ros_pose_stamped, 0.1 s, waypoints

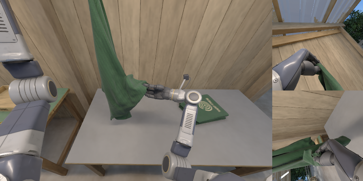R 538 -46 471, -1 93 35, 72 25 -64, 0, tips 16 41 125, 21 52 126, 3 49 127, -12 47 122, -28 49 109. L 597 152 870, 55 -67 -50, -36 34 -87, 0, tips 14 -42 125, 21 -53 126, 3 -49 127, -12 -47 122, -28 -48 109. Base. Head 0 42. Camera 119 1 814, 74 0 -67, 0 -100 0
right_pose: {position: {x: 0.5376, y: -0.0458, z: 0.4710}, orientation: {x: -0.520, y: -0.227, z: -0.319, w: 0.759}}
right_gripper: {position: 0.0000}
right_thumb: {thumb_x: 0.0156, thumb_y: 0.0414, thumb_z: 0.1250}
right_index: {index_x: 0.0214, index_y: 0.0522, index_z: 0.1258}
right_middle: {middle_x: 0.0030, middle_y: 0.0495, middle_z: 0.1270}
right_ring: {ring_x: -0.0122, ring_y: 0.0473, ring_z: 0.1218}
right_little: {little_x: -0.0279, little_y: 0.0491, little_z: 0.1093}
left_pose: {position: {x: 0.5969, y: 0.1516, z: 0.8704}, orientation: {x: -0.316, y: 0.805, z: -0.478, w: 0.153}}
left_gripper: {position: 0.0000}
left_thumb: {thumb_x: 0.0143, thumb_y: -0.0422, thumb_z: 0.1245}
left_index: {index_x: 0.0214, index_y: -0.0526, index_z: 0.1262}
left_middle: {middle_x: 0.0027, middle_y: -0.0486, middle_z: 0.1265}
left_ring: {ring_x: -0.0124, ring_y: -0.0470, ring_z: 0.1219}
left_little: {little_x: -0.0280, little_y: -0.0484, little_z: 0.1095}
base: {forward: 0.0000, left: 0.0000, turn_left: 0.000}
head: {pan: 0.001, tilt: 0.734}

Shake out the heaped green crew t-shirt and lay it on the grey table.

right_pose: {position: {x: 0.5382, y: -0.0691, z: 0.4851}, orientation: {x: -0.549, y: -0.305, z: -0.351, w: 0.695}}
right_thumb: {thumb_x: 0.0206, thumb_y: 0.0810, thumb_z: 0.1029}
right_index: {index_x: 0.0190, index_y: 0.0306, index_z: 0.1150}
right_middle: {middle_x: 0.0054, middle_y: 0.0357, middle_z: 0.1190}
right_ring: {ring_x: -0.0122, ring_y: 0.0480, ring_z: 0.1218}
right_little: {little_x: -0.0279, little_y: 0.0498, little_z: 0.1093}
left_pose: {position: {x: 0.5973, y: 0.1756, z: 0.8556}, orientation: {x: -0.332, y: 0.805, z: -0.466, w: 0.157}}
left_thumb: {thumb_x: 0.0201, thumb_y: -0.0800, thumb_z: 0.1036}
left_index: {index_x: 0.0190, index_y: -0.0299, index_z: 0.1152}
left_middle: {middle_x: 0.0049, middle_y: -0.0358, middle_z: 0.1195}
base: {forward: 0.0004, left: 0.0008, turn_left: 0.000}
head: {pan: 0.008, tilt: 0.731}
